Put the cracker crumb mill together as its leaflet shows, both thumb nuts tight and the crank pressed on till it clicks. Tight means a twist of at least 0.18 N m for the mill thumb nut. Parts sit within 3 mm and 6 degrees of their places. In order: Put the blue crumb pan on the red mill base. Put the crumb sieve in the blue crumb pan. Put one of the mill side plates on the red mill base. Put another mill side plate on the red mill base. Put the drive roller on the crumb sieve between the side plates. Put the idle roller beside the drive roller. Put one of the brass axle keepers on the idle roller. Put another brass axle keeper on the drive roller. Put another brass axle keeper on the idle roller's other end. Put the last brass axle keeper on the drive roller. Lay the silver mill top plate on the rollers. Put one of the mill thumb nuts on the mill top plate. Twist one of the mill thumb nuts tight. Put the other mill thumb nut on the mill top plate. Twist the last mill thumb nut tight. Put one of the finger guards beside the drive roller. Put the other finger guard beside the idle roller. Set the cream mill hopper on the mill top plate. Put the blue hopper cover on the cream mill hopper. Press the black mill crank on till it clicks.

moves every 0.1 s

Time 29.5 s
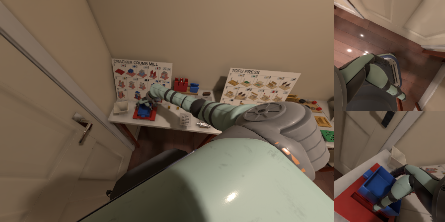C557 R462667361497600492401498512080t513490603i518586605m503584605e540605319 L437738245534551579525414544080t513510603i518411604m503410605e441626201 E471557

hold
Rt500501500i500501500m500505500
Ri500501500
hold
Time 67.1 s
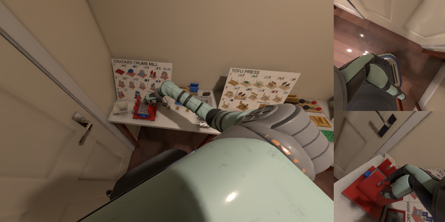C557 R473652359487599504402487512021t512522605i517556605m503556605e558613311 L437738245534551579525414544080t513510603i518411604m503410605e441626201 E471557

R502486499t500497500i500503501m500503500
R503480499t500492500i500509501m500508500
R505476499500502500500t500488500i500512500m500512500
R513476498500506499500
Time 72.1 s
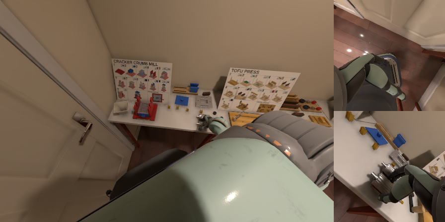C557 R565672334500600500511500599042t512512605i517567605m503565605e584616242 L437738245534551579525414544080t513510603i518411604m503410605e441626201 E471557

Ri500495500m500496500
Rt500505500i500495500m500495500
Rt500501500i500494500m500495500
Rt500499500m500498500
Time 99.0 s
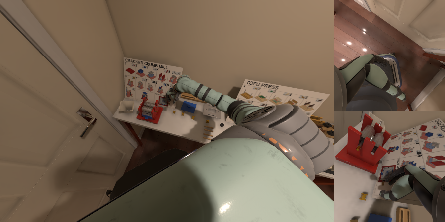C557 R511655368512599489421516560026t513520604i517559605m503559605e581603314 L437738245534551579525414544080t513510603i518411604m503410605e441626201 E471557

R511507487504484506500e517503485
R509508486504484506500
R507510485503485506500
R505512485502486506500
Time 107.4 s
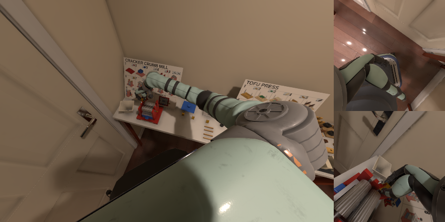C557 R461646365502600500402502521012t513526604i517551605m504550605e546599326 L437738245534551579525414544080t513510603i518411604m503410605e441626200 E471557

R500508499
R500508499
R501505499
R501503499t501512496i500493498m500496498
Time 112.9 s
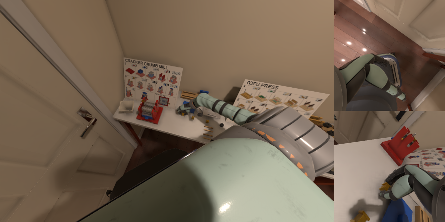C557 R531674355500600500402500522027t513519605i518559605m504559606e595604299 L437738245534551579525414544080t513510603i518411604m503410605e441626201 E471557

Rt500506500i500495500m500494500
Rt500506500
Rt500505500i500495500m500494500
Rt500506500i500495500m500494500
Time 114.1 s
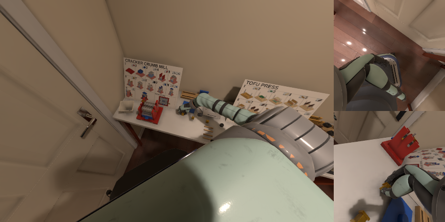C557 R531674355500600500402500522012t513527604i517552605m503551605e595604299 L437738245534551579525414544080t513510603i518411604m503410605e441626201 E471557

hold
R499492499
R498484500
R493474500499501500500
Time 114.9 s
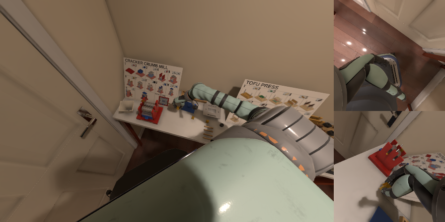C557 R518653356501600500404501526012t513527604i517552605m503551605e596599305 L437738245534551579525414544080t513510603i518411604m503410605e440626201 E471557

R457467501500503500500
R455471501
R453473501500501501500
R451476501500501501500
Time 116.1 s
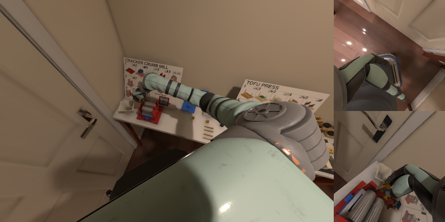C557 R459639356501600499404501526012t512527604i517552605m503551605e550601324 L437738245534551579525414545080t513510603i518411604m503410605e441626200 E471557

R495511499
R500506499
R501501499
hold
hold
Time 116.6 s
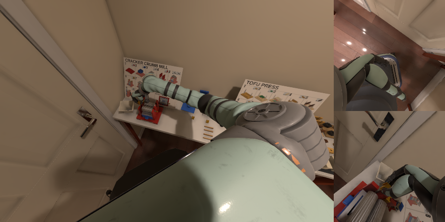C557 R458642356500600500404500526012t512527604i517552605m503551605e548602323 L437738245534551579525414544080t513510603i518411604m503410605e441626200 E471557

hold
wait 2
R502498499
hold
hold
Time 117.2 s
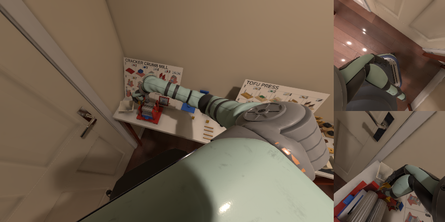C557 R458642356500600500404500526012t512527604i517552605m503551605e548602323 L437738245534551579525414544080t513510603i518411604m503410605e441626200 E471557

hold
R500500499501497500500
R501502498501495501500
R501503498500496501500
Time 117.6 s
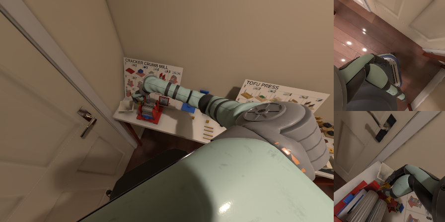C557 R459643356500600501403499523012t512527604i517552605m503551605e549602323 L437738245534551579525414544080t513510603i518411604m503410605e441626200 E471557

R501503499500498501500
R501502499
R501502499
R500502499
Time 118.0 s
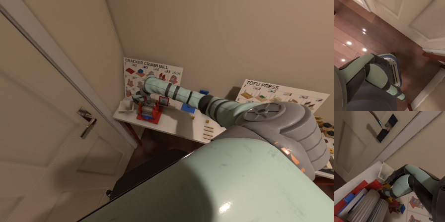C557 R459645356499600501402499521012t512527604i517552605m503551605e549603323 L437738245534551579525414544080t513510603i518411604m503410605e441626200 E471557

R500502499
hold
hold
hold
R501502499
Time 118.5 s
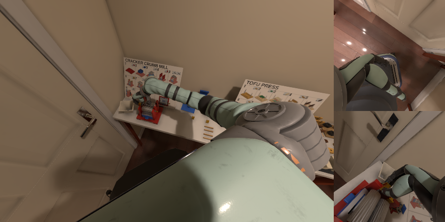C557 R458646356499600501402499521012t512527604i517552605m503551605e549603323 L437738245534551579525414544080t513510603i518411604m503410605e441626200 E471557

R501506499
R501508499501499500500
R500507499
R500505499500500500500
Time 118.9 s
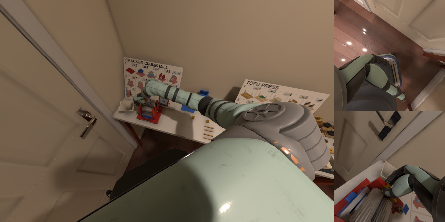C557 R459649356499600501402499520012t512527604i517552605m503551605e548604322 L437738245534551579525414544080t513510603i518411604m503410605e441626200 E471557

R501503499t500512496i500493498m501495498
Rt500504499i500497499m500498499
Rt500499500i500501500m500501500
R500500500t500498500i500501500m500501500
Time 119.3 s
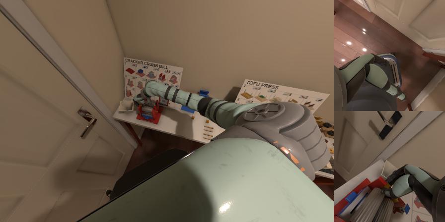C557 R459650356499600501402499520013t512527604i517553605m503553606e548604322 L437738245534551579525414544080t513510603i518411604m503410605e441626200 E471557

Rt500498500i500501500m500501500
Rt500497500i500502500m500502500
Rt500494500i500505500m500505500
Rt500493500
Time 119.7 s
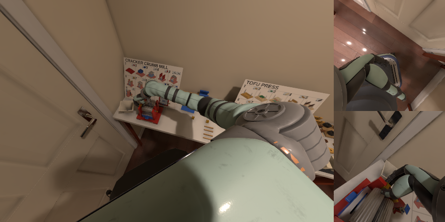C557 R458650356499600501402499520018t513525604i517556605m503555606e548604322 L437738245534551579525414544080t513510603i518411604m503410605e441626200 E471557

Rt500493500i500502500
Rt500493501i501500500
hold
hold
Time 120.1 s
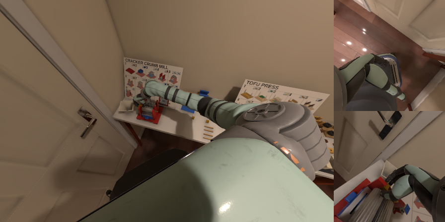C557 R458650356499600501402499520025t513520604i518558605m503558606e548604322 L437738245534551579525414544080t513510603i518411604m503410605e441626200 E471557

R501494499t500496501
R502487499t500495501i500501500m500501499
R506478498t500499500
R512474495500501500500t500502500
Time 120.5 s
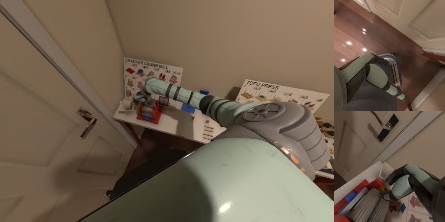C557 R460645355499600501402499520030t513516605i518559605m503559605e550603323 L437738245534551579525414544080t513510603i518411604m503410605e441626200 E471557

R525478490500503500500
R539483488499505500500
R548491488499505500500e546502488
R553498488499504499500e548501483
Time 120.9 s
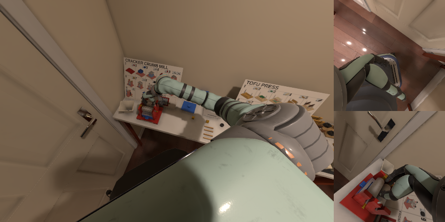C557 R475638351499600501404498527028t513519605i518559605m503559605e566603320 L437738245534551579525414544080t513510603i518411604m503410605e441626201 E471557

R554503490499503499500
R553507492499503500500
R552510493500503500500
R552511495500503499500
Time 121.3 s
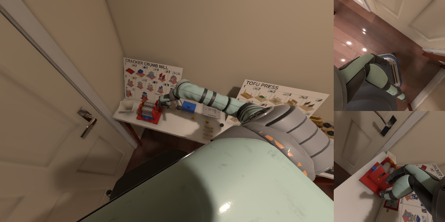C557 R501642347499600501405499532027t513519605i518559605m503559605e587601311 L437739245534551579525414544080t513510603i518411604m503410605e441626201 E471557

R552513496499503499500
R552514497499503499500e536487474
R550516498500503499500
R549518499
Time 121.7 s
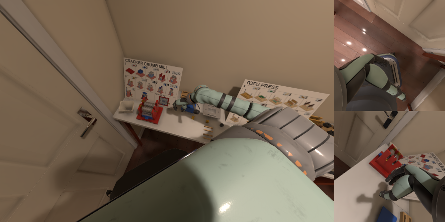C557 R524649347499600501407499536027t513519605i518559605m503559605e603595300 L437738245534551579525414544080t513510603i518411604m503410605e441626201 E471557

R549520500500502499500
R547521501499502499500
R541523502499502500500e512494484
R534523503500502500500
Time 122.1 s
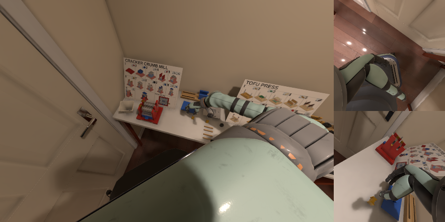C557 R544660347499600500408499539027t513519605i518559605m503559605e612590292 L437738245534551579525414544080t513510603i518411604m503410605e440626201 E471557

R521519501
R509512500
R503506500
hold
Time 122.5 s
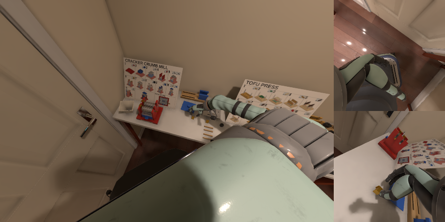C557 R548665348500600500408500539027t513519605i518559605m503559605e612591290 L437738245534551579525414544080t513510603i518411604m503410605e440626201 E471557

hold
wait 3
R498499500
hold
R498498500
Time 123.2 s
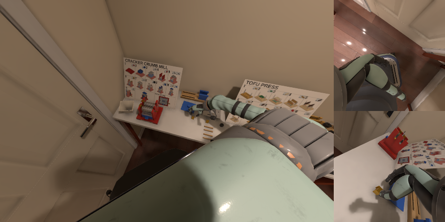C557 R548665348500600500408500539027t513519605i518559605m503559605e612591290 L437738245534551579525414544080t513510603i518411604m503410605e440626201 E471557

hold
hold
R500504499500501499500
R500509499
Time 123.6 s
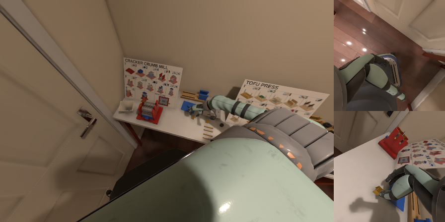C557 R548666348500600500408500540027t513519605i518559605m503559605e612592290 L437738245534551579525414544080t513510603i518411604m503410605e440626201 E471557

R499513500
R499515500
R499513500
R499510500
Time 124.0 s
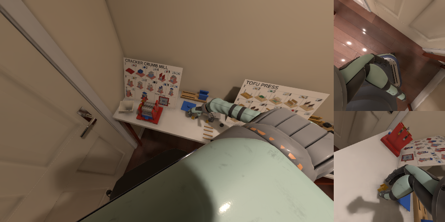C557 R548672348500600500408501540027t513519605i518559605m503559605e609596289 L437738245534551579525414544080t513510603i518411604m503410605e440626201 E471557

R499505499
R500501499
hold
Rt500504499i500497500m500498500
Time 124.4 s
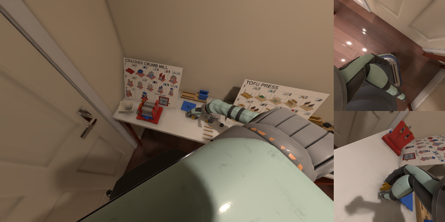C557 R548674348500600500408501540027t513519605i518559605m503559605e608597289 L437738245534551579525414544080t513510603i518411604m503410605e440626201 E471557

Rt500506499i500495500m500496500
Rt500506500
Ri500495500m500496500
Rt500503500i500495500m500496500
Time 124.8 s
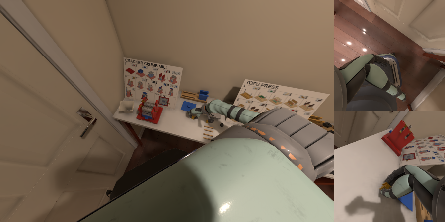C557 R548674348501600500408501540017t513525605i518553605m503555605e608597289 L437738245534551579525414544080t513510603i518411604m503410605e440626201 E471557

Rt500504500i500495500m500496500
Rt500500499i499500500m500496500
Rt500501499i500499499m501500500
Rt500507498i500495498m500499499
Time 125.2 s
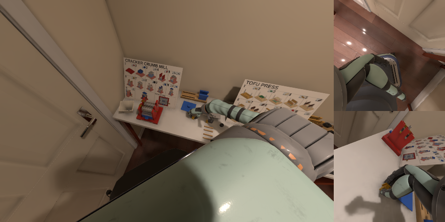C557 R548674348501600500408501540015t513524604i518552605m503552605e608596289 L437738245534551579525414544080t513510603i518411604m503410605e440626201 E471557

Rt501514496i500490497m500498498
Rt502518495i499489497m500495498
Rt502516495
Ri499489496
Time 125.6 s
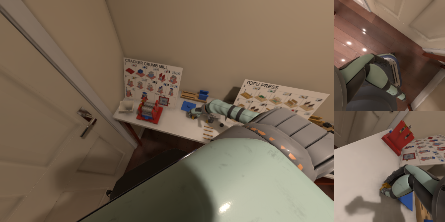C557 R548674348501600500408501540012t513527604i518551606m503552605e608597289 L437738245534551579525414544080t513510603i518411604m503410605e440626201 E471557

hold
hold
R498493500
R496486501
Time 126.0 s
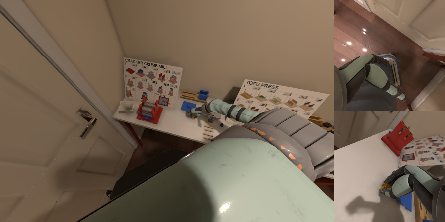C557 R548672348501600500408501540012t512527604i518551605m503552605e609596289 L437738245534551579525414544080t513510603i518411604m503410605e440626201 E471557

R485481502
R473477504500499500500
R462476507500497500500
R455477508500497500500e482510519
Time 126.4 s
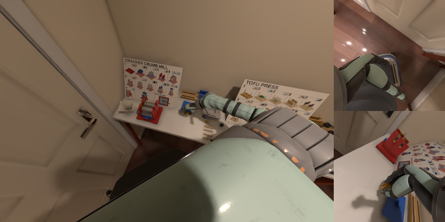C557 R534663350501600500407501537012t512527604i518551605m503552605e607595295 L437738245534551579525414544080t513510603i518411604m503410605e440626201 E471557

R453478508500497500500
R453478508500497500500
R453477508500497500500
R453477508500497501500
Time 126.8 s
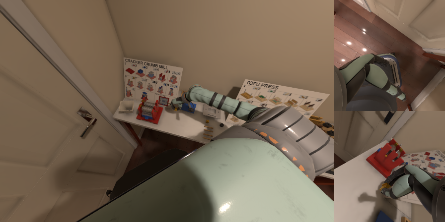C557 R514654354501600500406501533012t512527604i518551605m503552605e596599305 L437738245534551579525414544080t513510603i518411604m503410605e441626201 E471557

R454476508500497501500
R455476507
R456477507500498500500
R459479507500497500500
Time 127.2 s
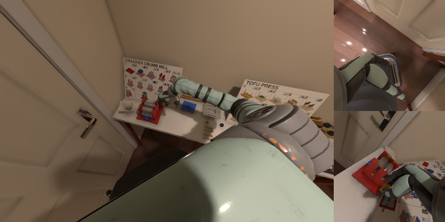C557 R494644357501600500405501530012t512527604i518551605m503552605e582600316 L437738245534551579525414545080t513510603i518411604m503410605e441626201 E471557

R465483505e471501515
R473488503500498501500e476502510
R482496502
R490502501
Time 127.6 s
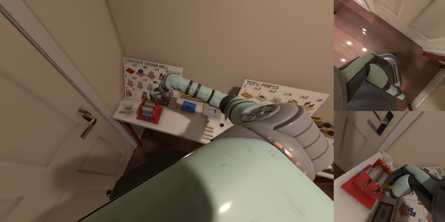C557 R484641359501600499404501527012t512527604i518551605m503552605e572601321 L437738245534551579525414545080t513510603i518411604m503410605e441626200 E471557

R495502500501500500500
hold
hold
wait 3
R502499499
